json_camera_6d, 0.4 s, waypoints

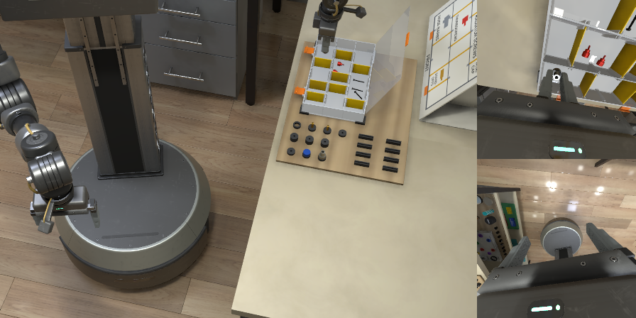R -382 146 1600, -1 57 82, -100 6 -5, 110. L 257 -334 2079, -1 57 82, -22 80 -56, 15. Base. Camera 1554, 1 -57 -82
{"right": {"position": [-0.382, 0.146, 1.600], "rotation": [0.081, 0.818, -0.569, -0.997, 0.063, -0.051], "gripper": 0.110}, "left": {"position": [0.257, -0.334, 2.079], "rotation": [0.975, 0.184, -0.122, -0.220, 0.799, -0.559], "gripper": 0.015}, "base": [0.000, 0.000, 0.000]}

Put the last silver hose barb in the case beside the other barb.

{"right": {"position": [-0.382, 0.146, 1.600], "rotation": [0.081, 0.818, -0.569, -0.997, 0.063, -0.050], "gripper": 0.110}, "left": {"position": [0.257, -0.347, 2.058], "rotation": [0.975, 0.184, -0.122, -0.221, 0.799, -0.559], "gripper": 0.015}, "base": [0.000, 0.000, 0.000]}
